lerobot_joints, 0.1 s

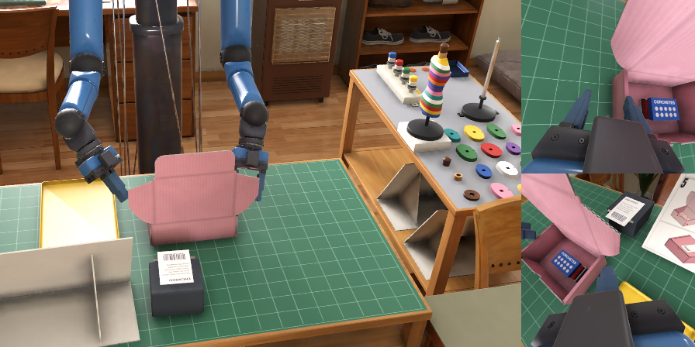R joints 10 15 82 39 -70 -59, 643 -178 137, 54 51 -67, 70 -72 2, 0. L joints -3 6 87 14 -53 -5, 617 146 83, 64 -22 -74, -14 -98 17, 60. Torso joints 757. Base. Camera 2059 -242 1190, -79 23 -57, 24 97 6
{"right_j1.pos": 9.7, "right_j2.pos": 15.4, "right_j3.pos": 82.3, "right_j4.pos": 39.2, "right_j5.pos": -69.6, "right_j6.pos": -59.0, "right_grip.pos": 0, "left_j1.pos": -3.0, "left_j2.pos": 6.4, "left_j3.pos": 87.0, "left_j4.pos": 13.5, "left_j5.pos": -52.8, "left_j6.pos": -5.4, "left_grip.pos": 64, "t1.pos": 757.0, "forward.pos": 0.0, "left.pos": 0.0, "turn_left.pos": 0.0}

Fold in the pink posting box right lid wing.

{"right_j1.pos": 12.7, "right_j2.pos": 16.2, "right_j3.pos": 79.3, "right_j4.pos": 45.1, "right_j5.pos": -65.3, "right_j6.pos": -62.0, "right_grip.pos": 0, "left_j1.pos": -3.5, "left_j2.pos": 6.8, "left_j3.pos": 85.7, "left_j4.pos": 12.1, "left_j5.pos": -52.6, "left_j6.pos": -5.0, "left_grip.pos": 64, "t1.pos": 756.6, "forward.pos": 0.0, "left.pos": 0.0, "turn_left.pos": 0.0}
